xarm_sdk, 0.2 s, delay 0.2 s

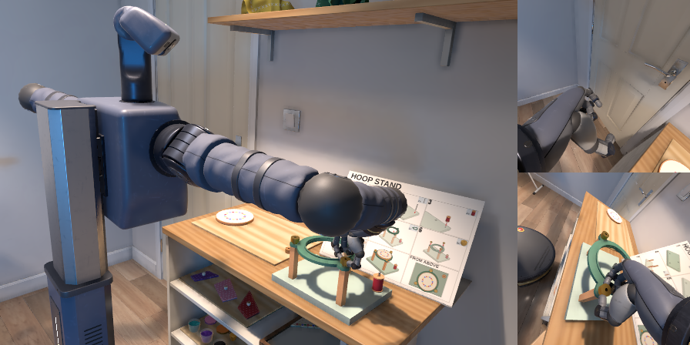R 403 -383 131, -1 0 -100, 30 95 -1, 9, tips 17 29 106, 18 63 108, 7 44 69, -10 41 61, -21 39 55. L 378 491 212, 68 -18 -71, -26 -97 0, 39, tips 15 -10 115, 15 -84 116, 6 -43 74, -10 -40 66, -21 -39 60. Base. Camera -348 -893 600, 64 72 -26, 76 -65 4
right.set_servo_cartesian([403.4, -383.3, 131.3, -179.7, -0.3, 162.3])
right.set_gripper_position(79)
right.move_thumb(16.7, 29.3, 106.3)
right.move_index(18.3, 63.0, 107.7)
right.move_middle(6.6, 43.5, 69.0)
right.move_ring(-9.5, 40.5, 60.8)
right.move_little(-20.7, 39.4, 55.3)
left.set_servo_cartesian([378.1, 490.9, 212.3, -180.0, -45.0, -14.8])
left.set_gripper_position(344)
left.move_thumb(14.9, -9.7, 115.1)
left.move_index(14.5, -84.1, 115.8)
left.move_middle(6.2, -43.1, 74.2)
left.move_ring(-9.8, -40.3, 66.0)
left.move_little(-21.1, -38.8, 59.6)
base.move(0.0, 0.0, 0.0)

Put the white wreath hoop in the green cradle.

right.set_servo_cartesian([402.4, -384.6, 130.4, -179.8, 0.3, 126.9])
right.set_gripper_position(0)
right.move_thumb(18.0, 36.8, 103.5)
right.move_index(19.8, 53.2, 103.9)
right.move_middle(6.6, 43.5, 66.1)
right.move_ring(-9.5, 41.5, 57.1)
right.move_little(-21.0, 40.5, 52.7)
left.set_servo_cartesian([378.4, 491.0, 212.2, -180.0, -45.0, -14.8])
left.move_thumb(14.9, -9.6, 115.1)
left.move_index(14.6, -84.1, 115.9)
left.move_middle(6.2, -43.1, 74.3)
left.move_ring(-9.8, -40.8, 65.4)
left.move_little(-20.9, -39.2, 59.6)
